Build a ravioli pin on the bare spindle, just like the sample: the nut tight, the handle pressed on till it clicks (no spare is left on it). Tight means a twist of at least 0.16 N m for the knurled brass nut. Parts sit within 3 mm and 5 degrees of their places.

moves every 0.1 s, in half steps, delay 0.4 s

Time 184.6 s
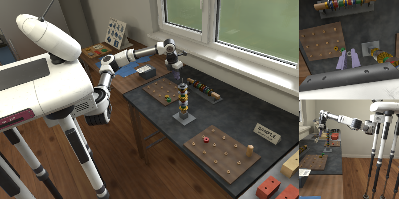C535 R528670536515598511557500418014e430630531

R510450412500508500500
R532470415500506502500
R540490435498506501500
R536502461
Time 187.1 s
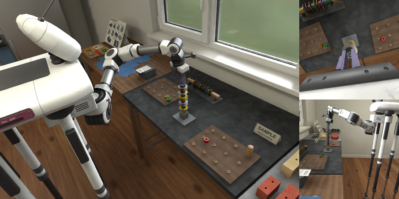C535 R534659502515598508547500412014e440620527

R500502500500500500514
R500502500500500500510
hold
hold
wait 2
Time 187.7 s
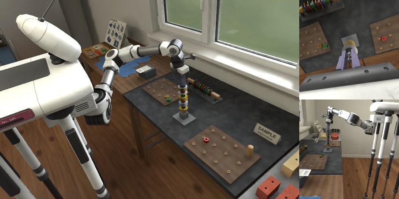C535 R533661502516598508547500412014e440621527

R491498496
R473492485
R449488480500498500516
R428492483500496500500
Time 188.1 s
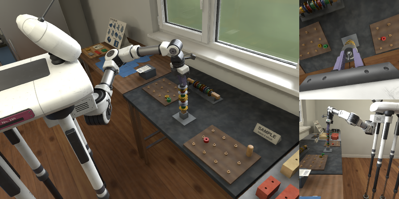C535 R533661501516598508547500412024e440621527

R423512505498490501500
R438542537495480505500
R453564561494474507500
R463574572494474507500
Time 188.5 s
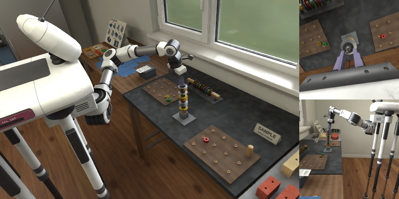C535 R528659499516598508547500412024e436620527

R471572573495474505500
R481572576495474505500
R490572578495476505500
R498570582497478505500
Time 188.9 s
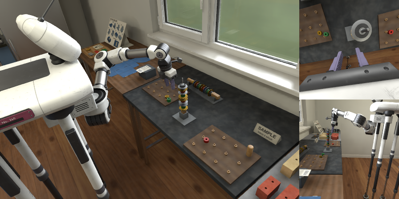C535 R515667505512599507558499418040e422624530

R503570583497478503500e504544509
R506568581497478503500
R506570581495478503500
R506568581497476503500
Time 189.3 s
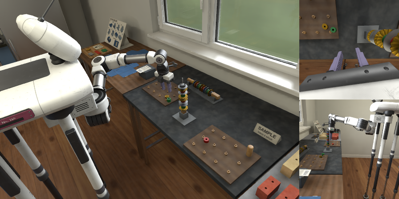C535 R510682521507600505572498430040e416632532

R504566579497478503500
R501560574497482503500
R498550563497486503500
R497534549500490502500
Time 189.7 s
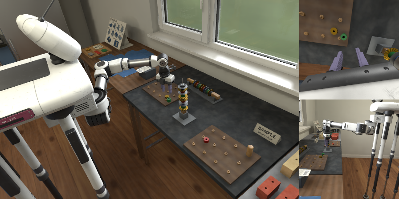C535 R511697539503600503582499443040e418640533

R497520530
R499508514
hold
hold
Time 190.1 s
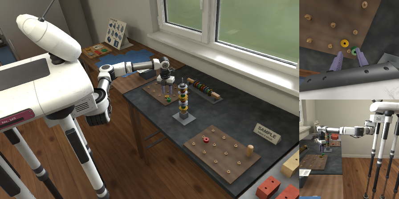C535 R511710554500600500589500455040e422647534

hold
R500518500
R500536500
R499544498
R500538498
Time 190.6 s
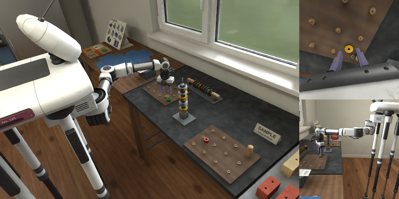C535 R511712558500600500590500457040e423648534

R500522500
R500508500
hold
R500500500500500500483
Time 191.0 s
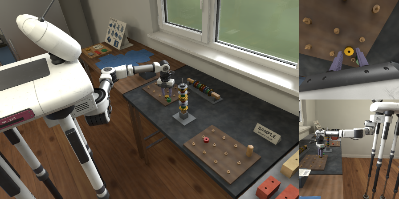C535 R511718558500600500590500457040e423651534

hold
hold
hold
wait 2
R500496500
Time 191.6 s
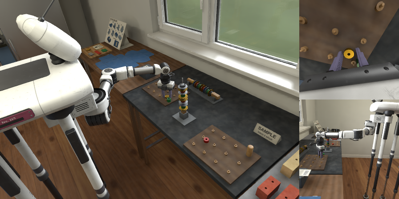C535 R511721558500600500590500457040e423653534

R500478500500500500495
R500454498
R501428488500498500500
R503412478500494500500
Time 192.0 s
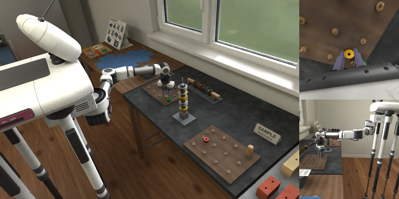C535 R511721558500600500590500457028e423653534

R505408460500488500500
R508412446500482500500
R510416437500480502500
R511416435498480501500
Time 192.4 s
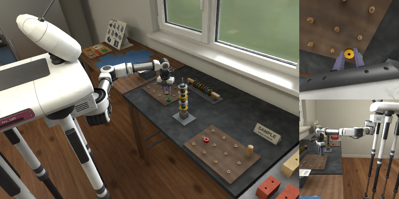C535 R511710557500600501591500458028e423648534

R511414435498480500500e508458492
R509414436500480500500e506460491
R509416436500482500500e511454488
R511416435500482500500
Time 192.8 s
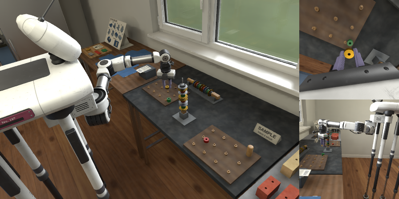C535 R513691545500600501595500469028e422638533

R511416435500482500500
R511416435498482501500
R510416437498480501500
R515418436500480500500
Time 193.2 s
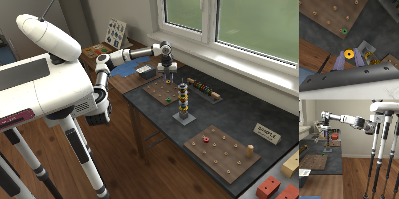C535 R515674531500600501599500483028e424628531

R526430430500480500500
R539446427500482500500
R555470431500486500500e569492485
R563492439500490500500e579518494
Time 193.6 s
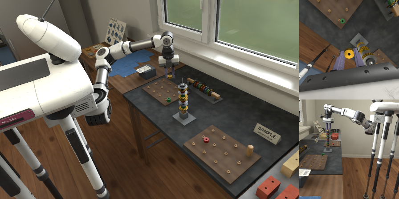C535 R517656518500600500600500497028e428617527

R556506453
R538508470500496500500
R518502484
hold
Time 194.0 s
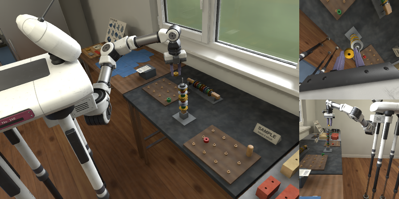C535 R526646503500600500600500509028e438609522

hold
hold
R500500500
R500502502
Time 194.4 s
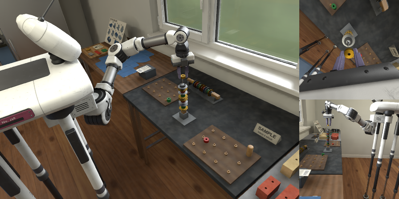C535 R533647497500600500599500512028e448611520

R498504516
R496508528
R497512522
R500518510
R500524502
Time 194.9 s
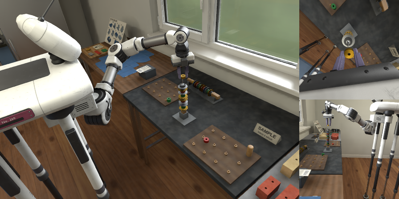C535 R533647497500600500599500511028e448611520

R500526500
R500530500
R500532500
R500530500
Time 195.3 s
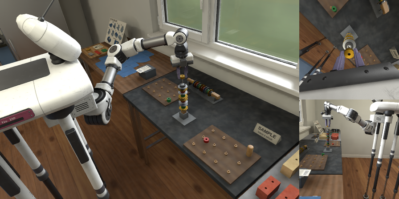C535 R533650501500600500599500512028e447613522

R500524500
R500512500
hold
hold
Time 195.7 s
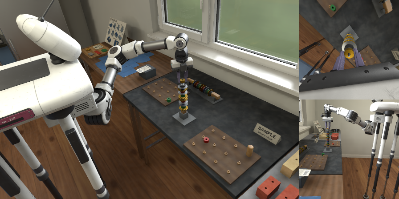C535 R533657501500600500599500512028e446615523

R500504500500546500500
R500504500500592500500
R500504500500614500500
R500504500500614500500e512538511
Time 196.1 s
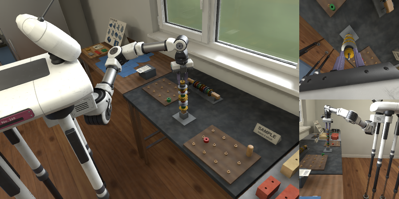C535 R533659501500600500599500512028e446617524

R500504500500614500500
R502504500500616502500e502506500
R502504499500616502500
R500504498500616502500e498498500
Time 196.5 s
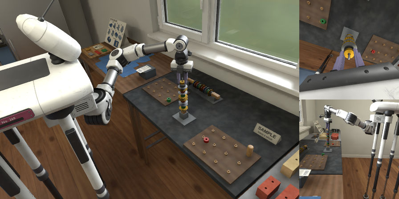C535 R533659501500600500587500451028e447620525

R500504500500616502500e498496500
R500504500500614502500
R500504500500614500500e500500500
R500504500500616500500e498498500
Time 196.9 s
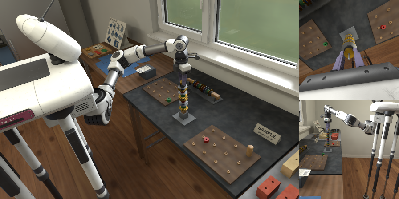C535 R533659501500600500524500403028e448624526

R500504500500616502500e502504500
R500504500500616502500e500498500
R500504500500616502500
R500504498500616502500e500500500
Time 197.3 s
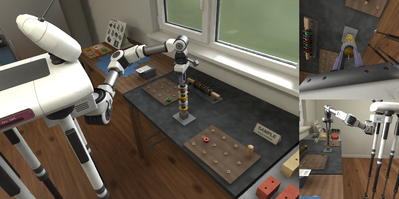C535 R533659501501600500445501417028e448624526

R500504498500616502500e500496498
R500504500500614502500
R500504500500614502500e502504500
R500504500500616502500e498498500
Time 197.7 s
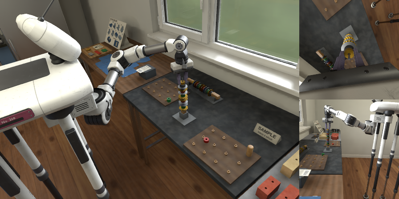C535 R533659501501600500401501485028e448624526

R500504500500616502500
R500504500500616502500e500498500
R500504500500614502500
R498504500500606500500e501508502
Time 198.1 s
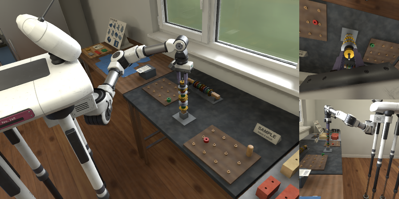C535 R533659501501600500422500562028e448624526

R500504500500570500500
hold
hold
hold
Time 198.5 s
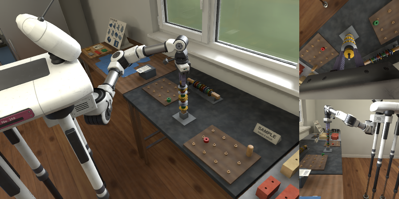C535 R533659501501600500492500600028e448624526

R500504498502500500515
R500504498502500500511
R500504500
hold
R500498500500476500500
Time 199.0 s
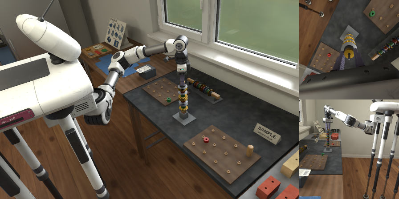C535 R533659501501600500513500599028e448626526

R500498500500432500500
R500500500500398500500
R500500500500386500500
R500500500500386500500
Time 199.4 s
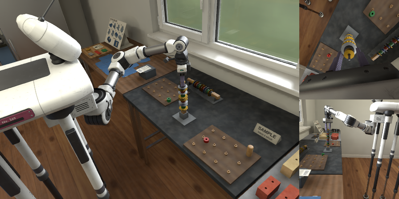C535 R533660501500600501513499599043e448626526

R500500500500386500500
R500500500500386498500e489462487
R500500500500386498500e493482494
R500498500500386500500e497494497
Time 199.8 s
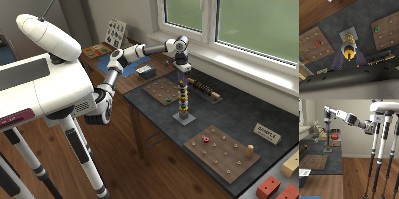C535 R533659501500600500452500588039e447621525

R500500500500386500500e500500500
R500500500500386500500e500500500
R500500498500386498500
R500500500500386498500e500502500
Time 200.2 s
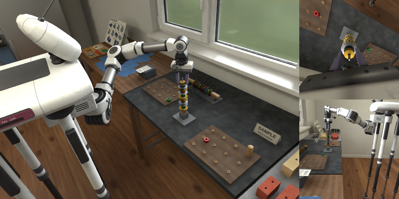C535 R533659501500600501403500524039e445615523

R500500500500386500500e500502502
R500502500500386500500e503510505
R500500500500386500500
R500500500500386500500e500504500
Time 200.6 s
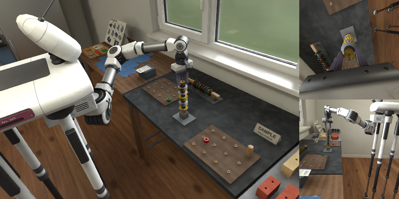C535 R533659501500600500417500445039e445614523

R500498500502384500500e500500500
R500500500502386500500e500500500
R500500500500386498500e498498500
R500502500500386498500e500504502
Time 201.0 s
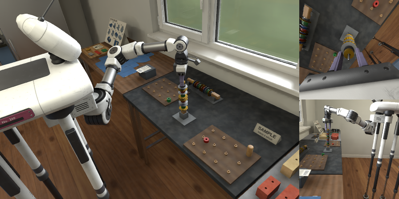C535 R533660501500600500485500401039e445615523

R500500500500386500500e501504502
R500500500500386500500e500494498
R500500500500386500500e500500500
R500500500500386500500e500498498
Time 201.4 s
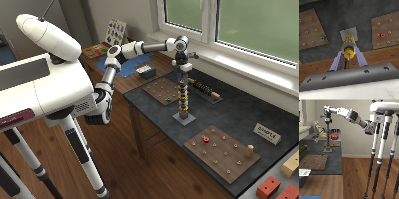C535 R533659501500600500563500422039e445615523

R500500500500386500500e503508503
R500500500502384500500
R500500498500386500500e496480491
R498500500500410500500
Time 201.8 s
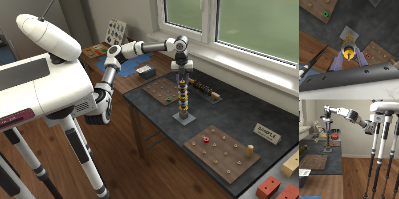C535 R533659501500600500600500494039e445615523

R500500500500454500500
hold
hold
R500500500500502500485
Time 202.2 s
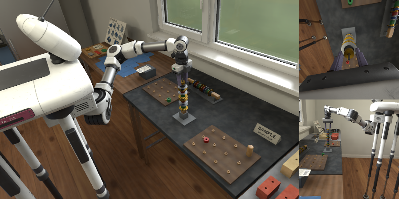C535 R533659501500600500572500570039e445613522

hold
hold
hold
hold
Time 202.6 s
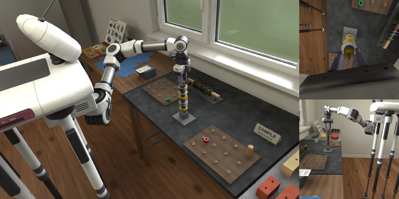C535 R533660501500600500556500583039e445612521

hold
R500500500500500500492
hold
hold
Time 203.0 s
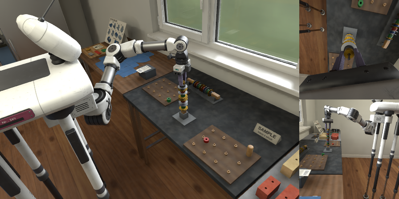C535 R533659501500600500557500582030e445612522

R500500500500546500500
R500500500500592500500
R500500500500612500500
R500500500500614500500
R500500500500614500500e511538513
R500500500500614500500
R500500500500614500500
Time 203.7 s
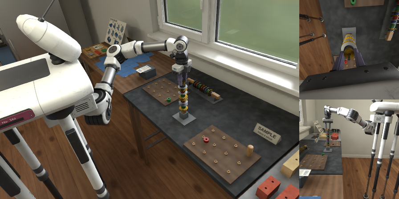C535 R533660501500600500580500560029e445614523

R500500500500616500500
R500500500500616500500e502504500
R500500500500614500500
R500500500500614500500e498496500
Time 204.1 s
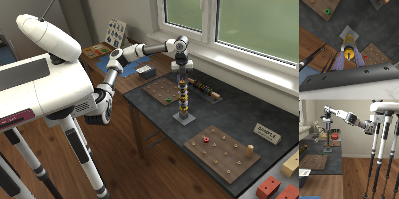C535 R533660501500600500598500482029e447622525

R500500500500614502500e500494498
R500500500500614502500
R500500500500614502500e500494498
R500500500500616500500
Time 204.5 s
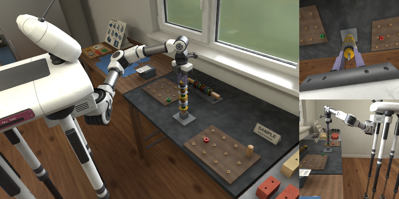C535 R533660501500600500553500415029e448625526

R500500500500616500500e502504500
R500500500500614500500e500494498
R502500500500614502500
R500500500500614502500e500498500
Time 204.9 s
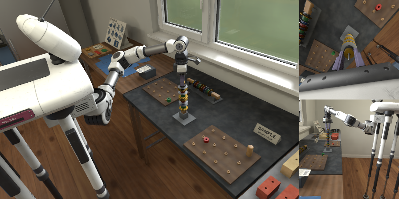C535 R533660501500600500473500404029e448624526

R500500500500616502500e500496498
R500500500500616500500
R500500500500614502500e500496498
R500500500500614502500
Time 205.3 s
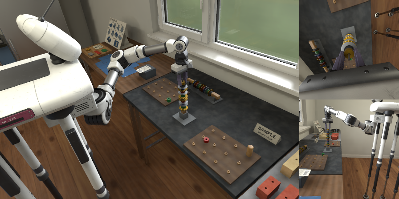C535 R533660501500600500411500455029e448624526

R498500500500614502500e500500500
R500500500500614502500e499492498
R500500500500614502500
R500500500500616500500
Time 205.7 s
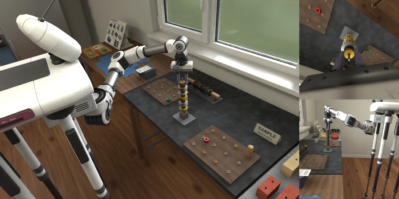C535 R533660501500600500407500536029e448624526

R500500500500608500500
R500500500500568500500
R500500500502526500500
hold
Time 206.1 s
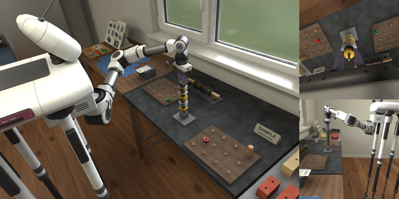C535 R533660501500600500464500593029e448625526

R500498500500500500500
R500498500500500500515
R500500500500500500509
hold
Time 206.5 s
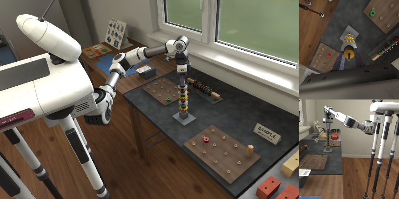C535 R533660501500600500514500599029e450628527

hold
hold
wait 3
R500500500500492500500
R500500500500454500500
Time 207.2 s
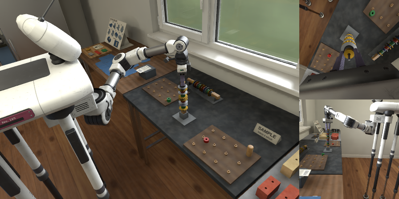C535 R533660501500600500515500599029e450628527

R500500500500412500500e489472495
R498500500500390500500
R498498500500386500500
R500500500500386500500
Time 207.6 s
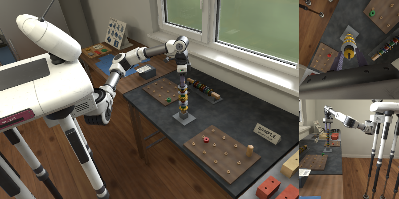C535 R533660501500600500513500599038e450628527

R502500500500386500500
R500500500500386500500
R500500500500386500500
R500500500502386500500e495486495
